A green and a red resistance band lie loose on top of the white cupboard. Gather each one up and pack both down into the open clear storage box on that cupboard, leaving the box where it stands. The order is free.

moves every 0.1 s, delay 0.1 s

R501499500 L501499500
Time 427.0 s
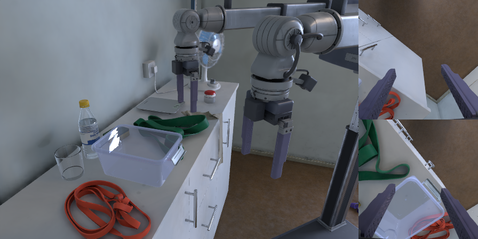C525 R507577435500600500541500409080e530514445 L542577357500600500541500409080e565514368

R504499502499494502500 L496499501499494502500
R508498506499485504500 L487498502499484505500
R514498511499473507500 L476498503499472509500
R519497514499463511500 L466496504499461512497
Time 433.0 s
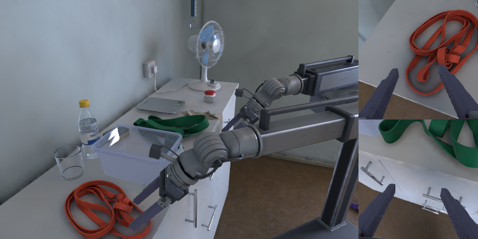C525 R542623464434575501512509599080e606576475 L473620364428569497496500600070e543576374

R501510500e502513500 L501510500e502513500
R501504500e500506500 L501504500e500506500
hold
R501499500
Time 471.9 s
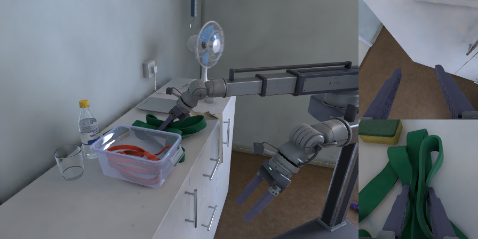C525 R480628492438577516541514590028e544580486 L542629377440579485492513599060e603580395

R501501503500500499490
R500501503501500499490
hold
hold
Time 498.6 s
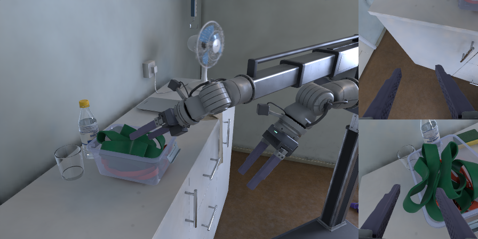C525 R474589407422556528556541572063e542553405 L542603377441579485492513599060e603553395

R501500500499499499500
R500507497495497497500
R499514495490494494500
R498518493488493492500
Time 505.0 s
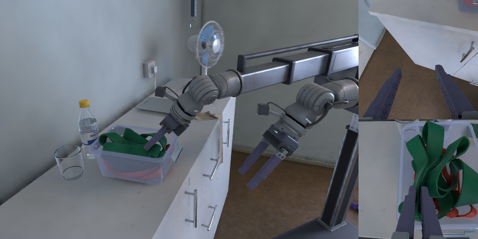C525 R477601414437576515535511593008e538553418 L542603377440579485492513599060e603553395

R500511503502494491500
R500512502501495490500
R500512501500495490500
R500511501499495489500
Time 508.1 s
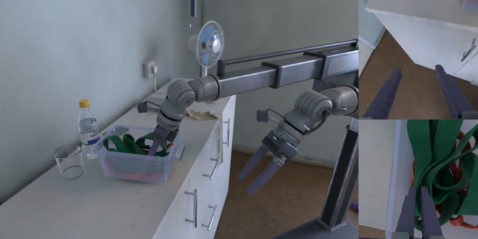C525 R476614415457590508524503597008e525558422 L542607377440579485492513599060e603558395

hold
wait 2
R501500500500499499518
hold
hold
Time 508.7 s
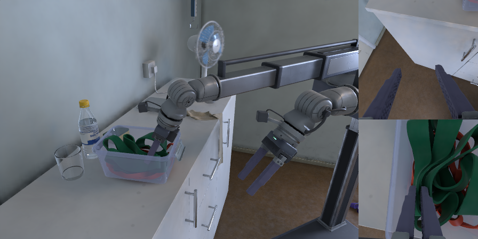C525 R476614415456590508524502597008e525558422 L542607377440579485492513599060e603558395

hold
hold
hold
R499500500
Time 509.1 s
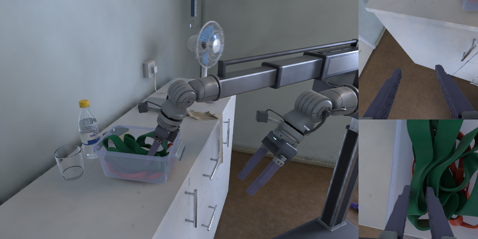C525 R477614415457590508523502597026e525558422 L542607377440579485492513599060e603558395

hold
hold
R501501500498500498509
R502503500497500497517
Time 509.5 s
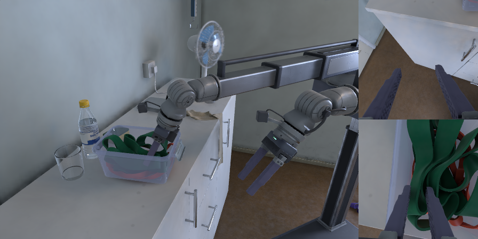C525 R477614415458590508523502597026e525558423 L542607377440579485492513599060e603558395

R502502501498500497500
R501501502
hold
R500500499
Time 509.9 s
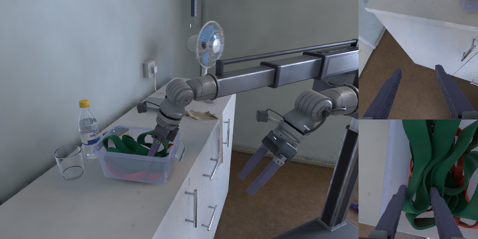C525 R477615416460591507523503597041e524558424 L542607377440579485492513599060e603558395

hold
hold
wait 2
R500497499 L500497500
R500491499e499491500 L500491500e500491500
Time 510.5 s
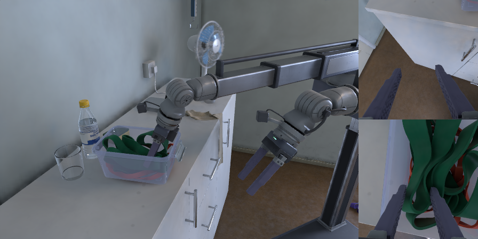C525 R477615416460591507523503597041e524558424 L542607377440579485492513599060e603558395

R500482499499500500500e500483500 L500482500e500483500
R501474500e502478501 L501474501e502478501
R501468500e504476501 L501468501e504476501
R501468501e504476500 L501468501e504476501
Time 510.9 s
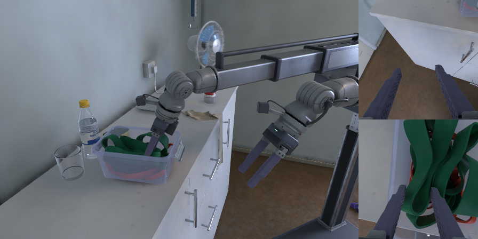C525 R477607416459591506523504597043e524549424 L542599377440578485492513599060e603549395

R501470500e502477500 L501471500e502477500
R501471500e501477500 L501472500e501477500
R501473500e499477500 L501475500e499477500
R501480500e496479500 L501481500e496479499
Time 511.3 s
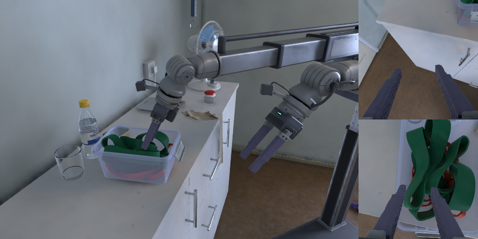C525 R477597416459591506523504597043e525539424 L542588377439578485492513599060e603539395

R500489501e496489500 Le497489499
L500497501
hold
R501499500
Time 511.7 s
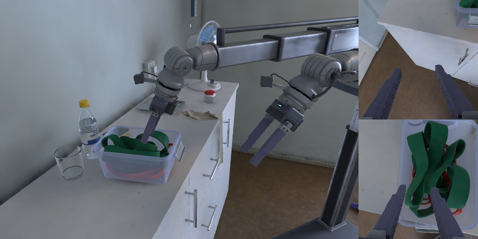C525 R477594416460592506523504597043e524537424 L542586377440579485492513599060e603537395

hold
R501498500500500500497
R497497503500500501500
R490495507501501503490
R480494513502501504500
R471494516501501505489
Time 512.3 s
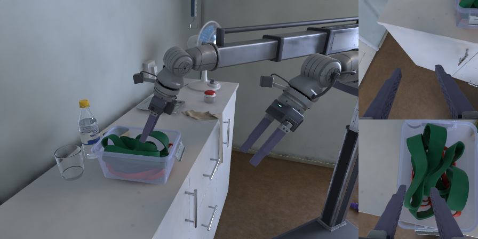C525 R474593417458590507524504597033e522537425 L542586377440579485492513599060e603537395

R465493519501500505500
R464493520501500505493
R465493518501500505500
R465493519501501505496
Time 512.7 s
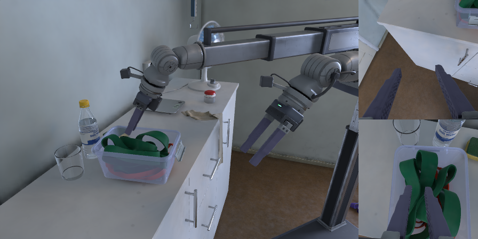C525 R460592425452587509524504597019e511537431 L541586377440579485492513599060e603537395

R470493517501501504500
R476494513501501504500
R486495508
hold
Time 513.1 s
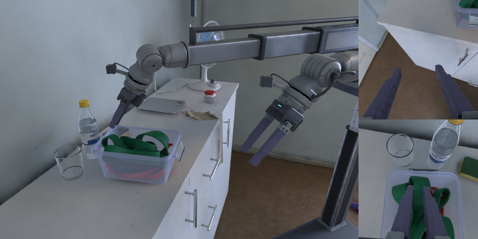C525 R448590430447584510525504597015e504537434 L541586377440579485492513599060e603537395

hold
hold
R501500500 L501501500
R501507500e500508500 L501507500e500508500
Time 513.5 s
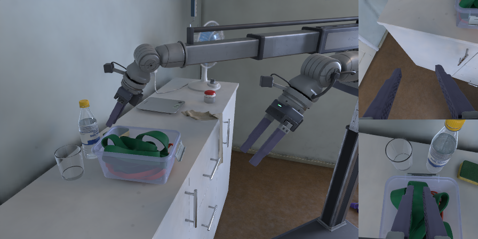C525 R447590431447584510525504597015e503537434 L541586377440579485492513599060e603537395

R501515500e499516500 L501515500e500516500
R501523500e498521500 L501523500e498521499
R501528500e496524500 L501529500e496524499
R501529500e496524500 L501529500e496524499
